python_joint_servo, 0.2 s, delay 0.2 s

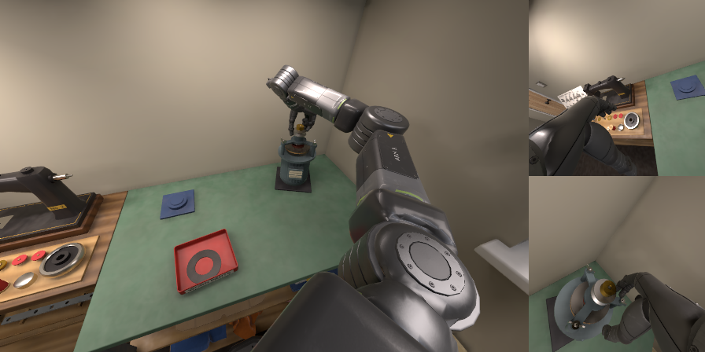R joints 98 67 -87 69 -129 105 -87, 451 -642 305, 0 -1 -100, -18 -98 1, 63, tips 15 9 124, 23 89 125, 7 84 125, -10 41 66, -21 39 60. L joints 111 38 -85 95 -104 86 -123, 529 145 419, 0 0 -100, -100 0 0, 96, tips 15 12 123, 21 -106 124, 4 -106 125, -13 -107 122, -28 -104 102. Torso joints 349. Base. Head -44 40. Camera 57 -63 650, 54 -53 -65, -69 -72 0
right.servo_j([1.707, 1.176, -1.523, 1.198, -2.252, 1.831, -1.511])
right.gripper.move(0.063)
right.move_thumb(0.015, 0.009, 0.124)
right.move_index(0.023, 0.089, 0.125)
right.move_middle(0.007, 0.084, 0.125)
right.move_ring(-0.010, 0.041, 0.066)
right.move_little(-0.021, 0.039, 0.060)
left.servo_j([1.932, 0.657, -1.475, 1.663, -1.809, 1.507, -2.139])
left.gripper.move(0.096)
left.move_thumb(0.015, 0.012, 0.123)
left.move_index(0.021, -0.106, 0.124)
left.move_middle(0.004, -0.106, 0.125)
left.move_ring(-0.013, -0.107, 0.122)
left.move_little(-0.028, -0.104, 0.102)
torso.move(0.349)
base.move(0.000, 0.000, 0.000)
head.move(-0.768, 0.703)

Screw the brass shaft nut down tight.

right.servo_j([1.701, 1.147, -1.517, 1.194, -2.240, 1.802, -1.546])
right.gripper.move(0.058)
right.move_index(0.023, 0.080, 0.125)
right.move_ring(-0.010, 0.041, 0.065)
right.move_little(-0.021, 0.039, 0.059)
left.servo_j([1.930, 0.651, -1.476, 1.656, -1.810, 1.507, -2.140])
